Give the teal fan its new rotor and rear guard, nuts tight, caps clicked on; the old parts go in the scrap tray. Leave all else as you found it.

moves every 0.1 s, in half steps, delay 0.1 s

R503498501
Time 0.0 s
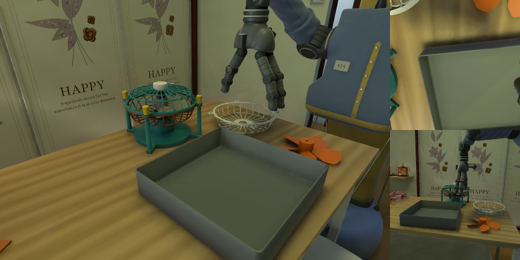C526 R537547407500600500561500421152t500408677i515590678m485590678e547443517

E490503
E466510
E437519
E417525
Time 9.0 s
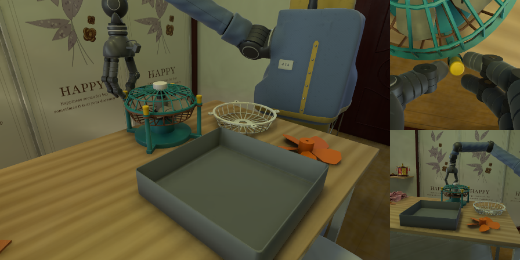C526 R439557449499600492446493416015t500481677i515518678m485518678e454460564

Rt500503500i500499500m500494500
Rt500500499m500494499
Rm500494500
Rt500507498i500493498m500496499
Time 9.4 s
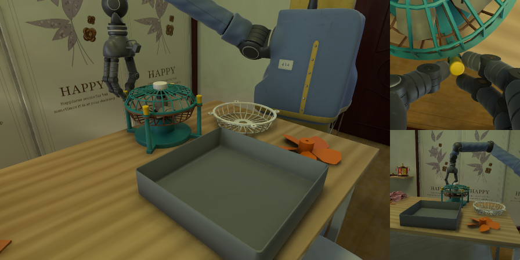C526 R439557449499600492446493416009t500483677i515517679m485512678e454460564

Rt500518493i500485494m500490495
Rt500527487i500478491m500484491
Rt500529485i500476489m500483491
Ri500475488m500489494
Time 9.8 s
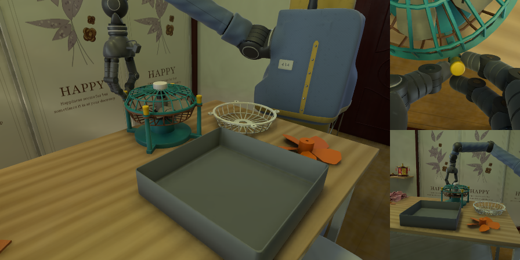C526 R439557449499600492446493416000t500486676i515516679m485501674e454460564

Rt500526486i500475489m500492496
hold
hold
R503490500
R504486502
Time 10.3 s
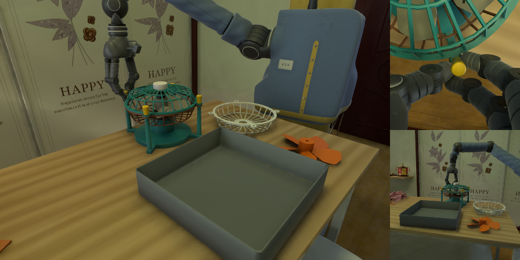C526 R439558449499600492446493416000t500487676i515516678m485498672e454460564

R504484502
R503480500i500473488
R503484500
R503490500t500522489i500475489m500493497
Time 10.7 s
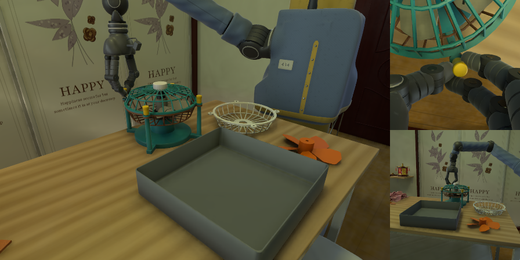C526 R440555449499600492446493416000t500489675i515516679m485498673e454459564

Rt500517492i500479491m500497499
Rt500511496i500483494m500501501
Rt500509496i500485494m500503501
Rt500510496m500502501
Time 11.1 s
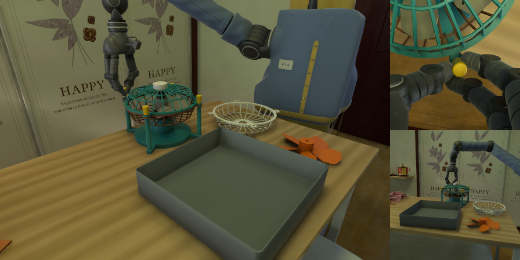C526 R439555449499600492446493416000t500488676i515517679m485499674e455459564

R503494500t500509496i500485494m500502501
R503476500t500508497i500487495m500502501
R503456497t500507497m500503501e512480493
R505454481500496500500t500506498i500488496m500504502
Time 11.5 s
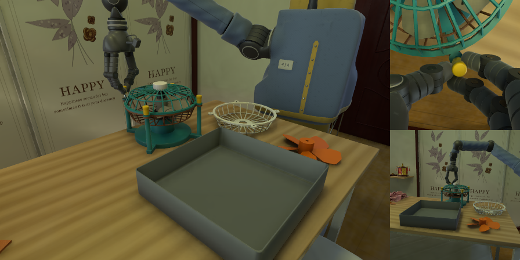C526 R439552449499600492446493416000t500488676i515517679m485501674e455458564

R509466460501490502500t500505498
R511484427501482502500i500489496
R512494403500476500500e518488401
R514504393500474500500t500505498m500501500e522492393
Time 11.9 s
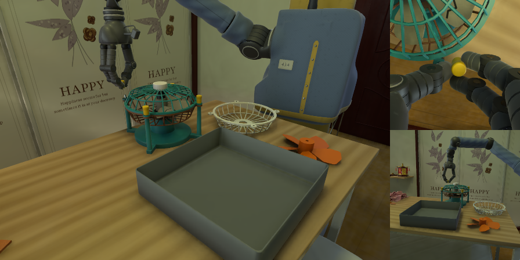C526 R441546438500600492454493412001t500487677i515517679m485504676e459453556

R514512396500476500500t500506498i500488496e522500393
R514528399498476501500t500508497i500487495m500499499e517514397
R512544400498476501500t500509496m500498499e514526399
R512558400498476501500t500510496i500486495m500497499e514534399
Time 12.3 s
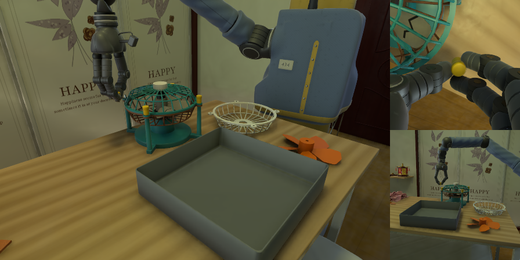C526 R443551416501600493470494405001t500487677i515516679m485504675e464452533

R512562400498476501500t500511495i500485494m500497499e517538397
R512560400498476501500t500512495i500484493m500497499e518546398
R514560399497474503500t500511495e513566398
R513562402498476501500
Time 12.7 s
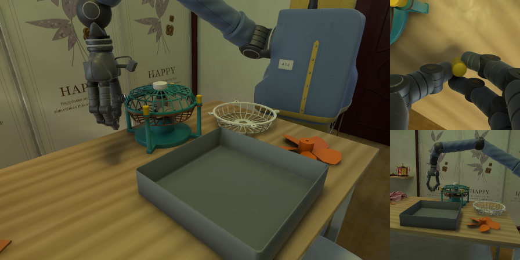C526 R445564395503600494488494401000t500488676i515516679m485502675e468458511

R514562402498476501500
R512558403498476501500
R511556409497478503500e533576401
R509556428497484503500e523576420
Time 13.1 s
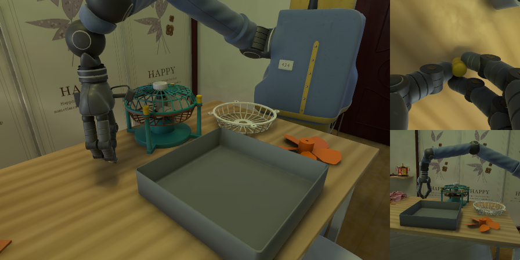C526 R447577375504600495505494400000t500488676i515516679m485502675e475471488

R507556451497488500500e516564443
R504546476
R504534492498498501500
R501516502t500506498i500487495m500502501
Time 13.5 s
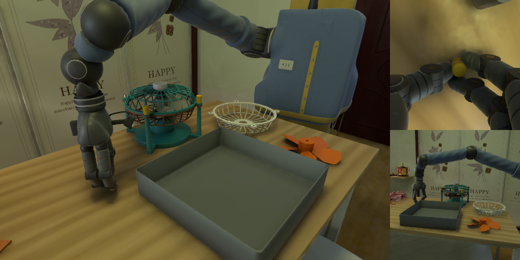C526 R448588365504600494513494401000t500488676i515516679m485502675e479482476

R501504502t500503499i500491497
Rt500501500i500497499m500501500
Rt500499500i500501500
Rt500498500i500501500m500501500
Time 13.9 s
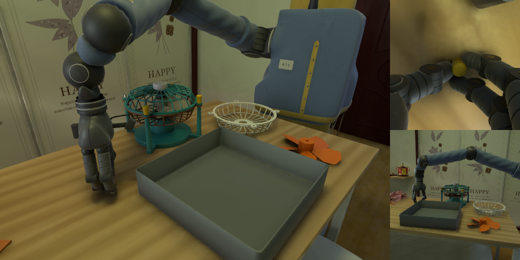C526 R448589365504600494513493401001t500487676i515518679m485503675e478483476

Rt500496500i500502499m500503500
Rt500495500i500503499m500504500
Rt500489501i500506499m500514502
Rt500487502m500514502
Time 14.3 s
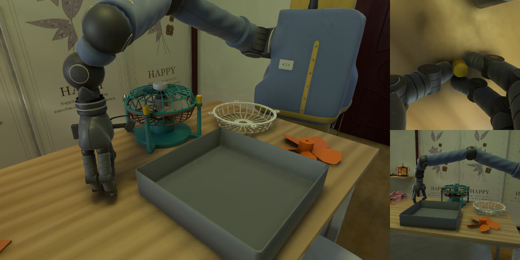C526 R448589365504600494513493401005t500486675i515521679m485506675e478484476

Rt500486503i500501500m500512503
Rt500488503i500498500m500507502
Rt500490503i500497500
Rt500491503m500502500
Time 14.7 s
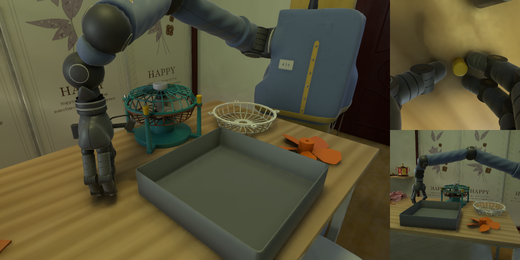C526 R448589365504600494513493401022t500477675i515523678m485520678e478484476

hold
hold
R502476506t500492503
R505448509500496500500t500490503i500501500m500502500
R510426525500486500500t500498500
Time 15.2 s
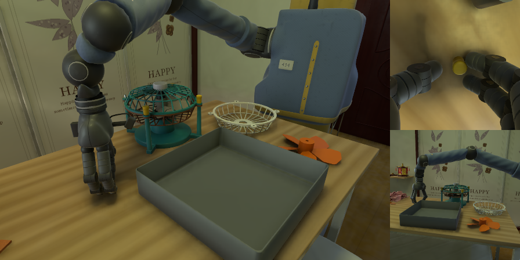C526 R448587365504600494513494401028t500471678i515522678m485521678e479483476

R519420546500474500500t500505499
R527420568500462500500t500507498e488430561
R531420580500454497500e490424570
R535420585502450499500
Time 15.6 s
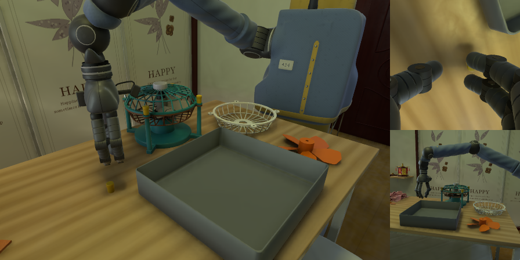C526 R451571376504600494534493406026t500474677i515523678m485523678e477470486

R535420585502448499500
R534422583503450497500
R531426580503452497500
R528440570502458499500e512448550
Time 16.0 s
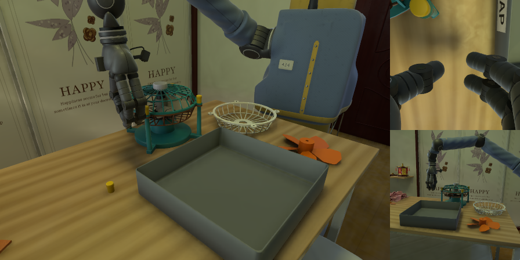C526 R458555393507600496565493424025t500475676i515523678m485523678e475454504

R525456560502464499500e511458540
R521474552503470497500
R519484546503474497500
R513494528503482500500
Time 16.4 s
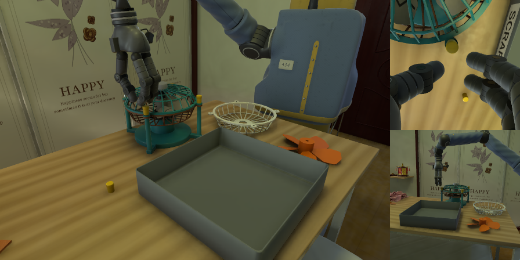C526 R463548405508600499581493442025t500475676i515523678m485523678e477444515

R506496511
hold
hold
R504512502e480524498
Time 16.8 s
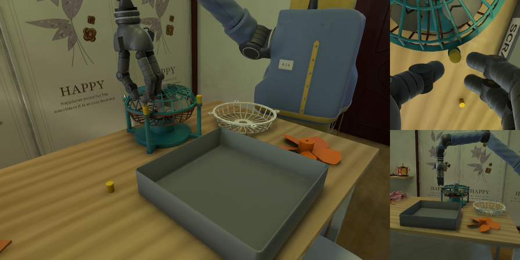C526 R464547408508600500585494447025t500475676i515523678m485523678e477443518

R505528503499502498500e464542500
R503534503e466542499
R501528502
R506522501
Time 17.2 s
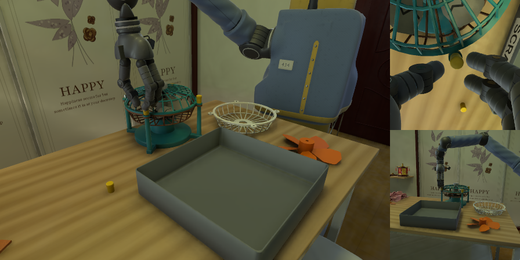C526 R464553408508600500584493446025t500475676i515523678m485523678e472448518

R506520501
R504512502
R501504502
hold
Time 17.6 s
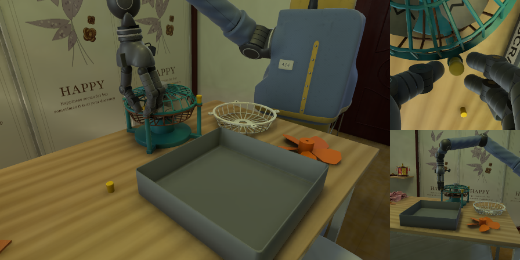C526 R464557408508600500584493446025t500475676i515523678m485523678e470450518

Rt500504500i500495500m500496500
Ri500494500m500495500
Rt500505500
Rt500505500i500494500m500495500
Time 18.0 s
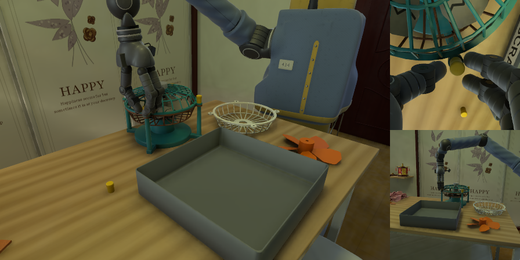C526 R464557408508600500584493446018t500479676i515519678m485520678e470451518

Rt500505500i500494499m500495500
Rt500504500i500499499m500495500
Rt500505500i500500499m500495500
Rt500499500m500495500
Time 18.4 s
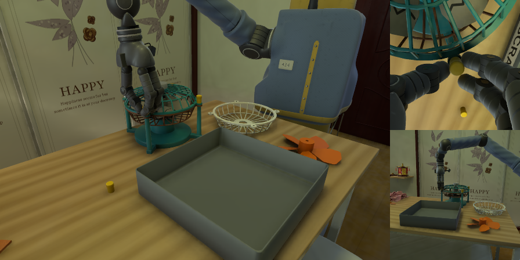C526 R464557408508600500584493446010t500483677i515517679m485514678e470451518

Rm500495500
Rm500495500
Rt500506498i500496498m500497498
Rt500514495i500490496m500494496
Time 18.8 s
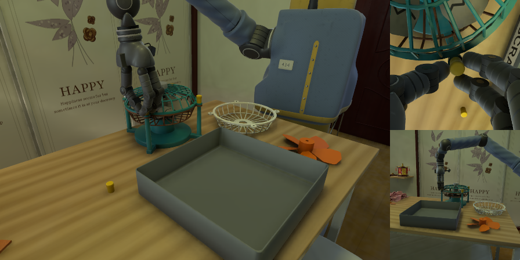C526 R464557408508600500584493446009t500482677i515518678m485509678e470451518

Rt500515494i500489496m500493496
Rt500512495m500495498
Rt500513494i500487495m500495498
Rt500516493i500484494m500495498
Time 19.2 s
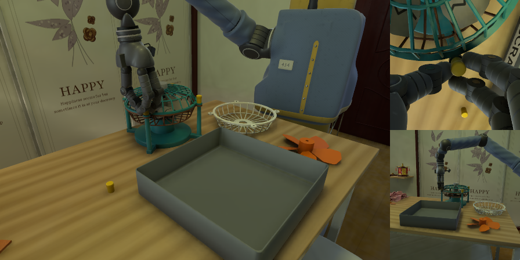C526 R464557408508600500584493446000t500487676i515517678m485502674e470451518

Rt500518491i500482493m500494497
Rt500521489i500480492m500493496
Rt500523488i500478491m500491495
Rt500524487i500477490m500491495
R504490499
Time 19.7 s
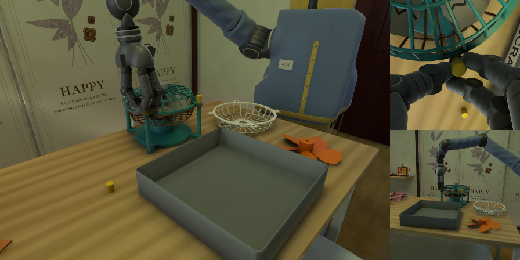C526 R464558408508600500584493446000t500488675i515517678m485499673e470451518

R503486500
R503484500m500492496
R503480500i500476490
R503478500
hold
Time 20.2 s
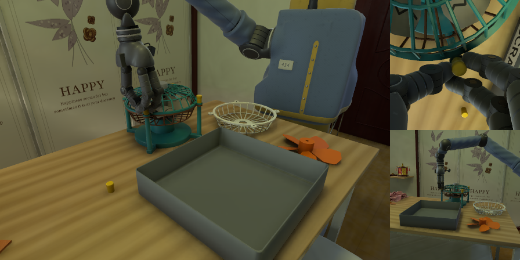C526 R464557409508600500584493446000t500488675i515517678m485498673e470450518

R503482497
hold
hold
Rt500523488
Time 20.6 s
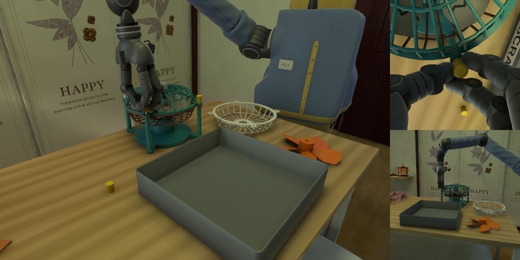C526 R464555408508600499584493446000t500489674i515517678m485499673e471449519

hold
hold
R501498502
R503498503m500491495
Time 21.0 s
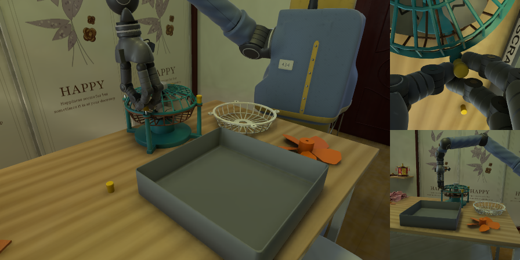C526 R464555408508600500584493446000t500490674i515517678m485499673e471449518

hold
hold
hold
R503478500t500519490i500480491m500494497
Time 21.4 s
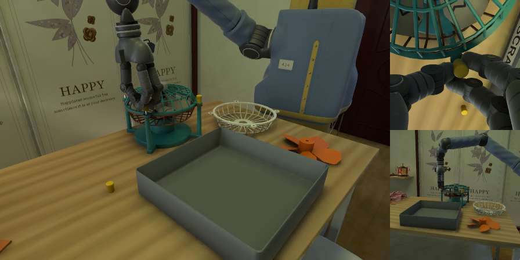C526 R463555409508600500584493446000t500490674i515517678m485499673e471450519

R502460499500498500500t500517492i500482492m500496498
R504456492500492500500t500515493i500484493m500497499
R502468483500480500500t500513494i500484494m500498499
R499488460500460500500t500512495i500485495m500498500e539488443
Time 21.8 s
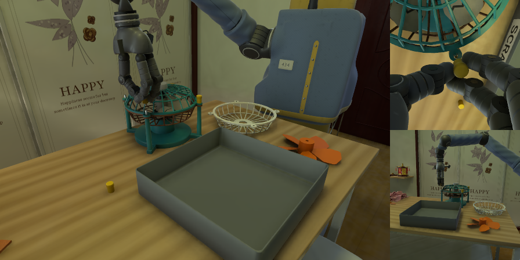C526 R464548408509600500586492450000t500490675i515517678m485500673e473447518

R496504444498444501500i500486495m500499500e550492421
R498514443498442501500t500511495e541506421
R499518454498450501500e518526437
R498534466498462501500e501538450
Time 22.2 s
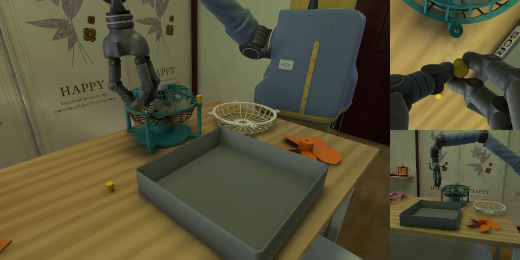C526 R462550397508600503598492485000t500490675i515518679m485501674e482445505

R497556471498468501500t500511495e494544454
R499578467498466501500e484562451
R501592463500460500500i500486495e483574444
R499602460499458498500m500499500e482584443
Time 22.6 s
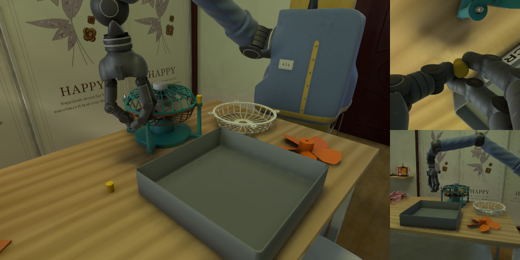C526 R461563390507600504599492510000t500490675i515518679m485501674e481453496

R500598462497460500500e490576446
R500586472497468500500e492568458
R502568483498480501500e483566470
R502550493498490501500e479556483
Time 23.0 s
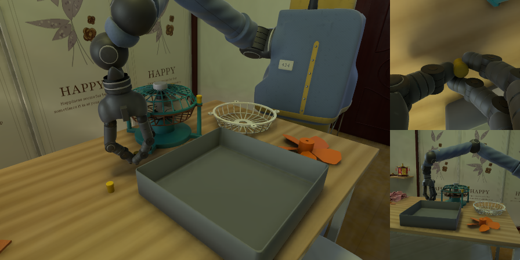C526 R461583383507600506593491536000t500490675i515518679m485501674e479468485

R502538499e485538491
R501518502
R503502500t500508497i500490497
Rt500502499i500496499m500499500
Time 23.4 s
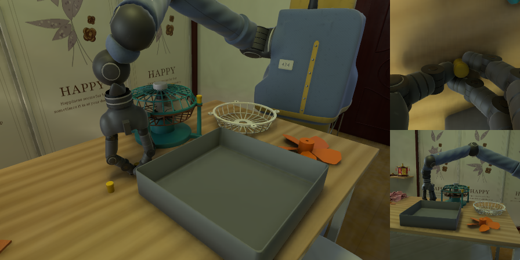C526 R460589382506600505592492538000t500490675i515518679m485501674e476474484

Rt500499500i500501500m500501500
Rt500497500i500501499m500502500
Rt500496500i500502499m500504500
R503500500t500494501i500503500m500505501
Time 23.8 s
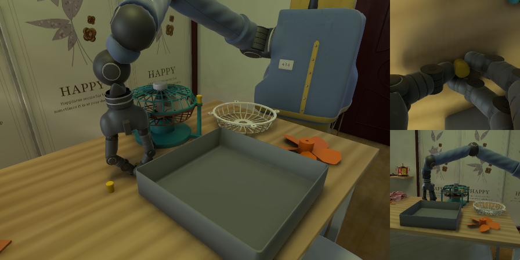C526 R460590382506600505592492538000t500489674i515521679m485502674e476475484

Rt500488502i500506500m500515503
Rt500486503i500506499m500515503
Rt500485503i500503499m500513502
Rt500486503i500498499m500507501
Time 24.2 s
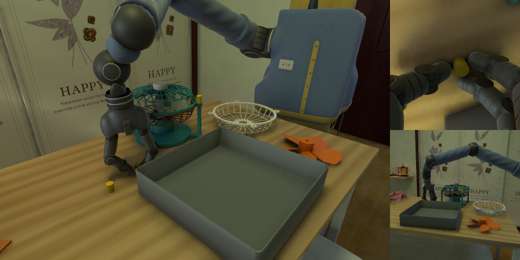C526 R460589382506600505592492538016t500482674i515526678m485516677e476475484

Rt500488503i500495500m500504501
Rt500489503
Rt500490504
hold
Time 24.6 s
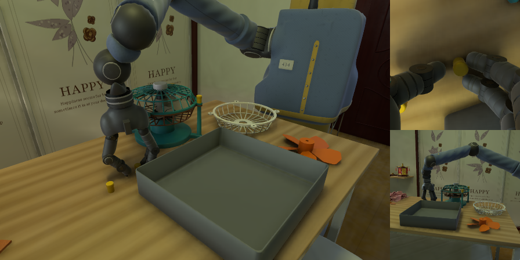C526 R461589382506600505592492538022t500477675i515522678m485521678e476474484

hold
R503478503
R505450506t500490503i500501500m500502500
R518420516500494500500t500498500
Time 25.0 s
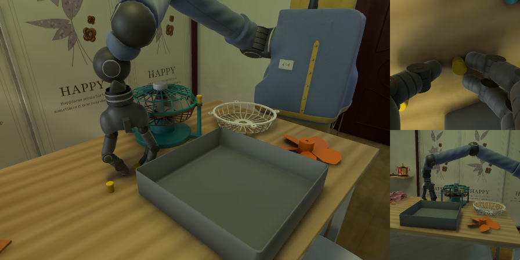C526 R460587382506600505592492538029t500470678i515522678m485521678e476474484

R534404532500488500500t500505498
R542398546501484502500t500507498
R545402553503482500500t500506499e515432544
R549406555503482500500e518432547
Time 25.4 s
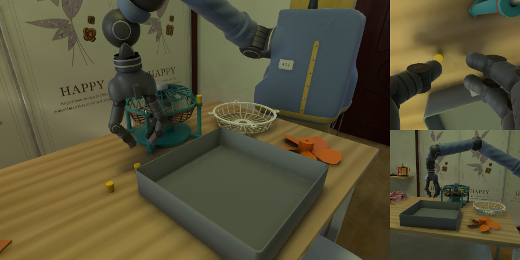C526 R467568389505600505588493546027t500473677i515523678m485523678e478462492

R551408557502480499500e516436549
R551418557502480499500
R551432557503480500500
R556458563503478500500
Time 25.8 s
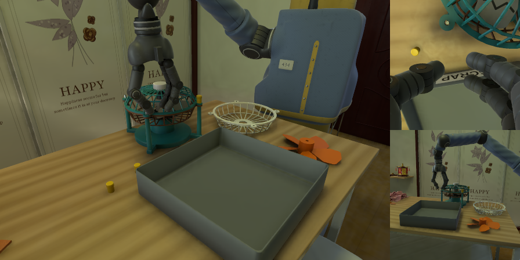C526 R477551401504600506581493558025t500476677i515523678m485523678e480447504

R564480570503476500500
R570492580502474499500e488478558
R576492585502470499500e490476562
R579494588502470499500e489480560
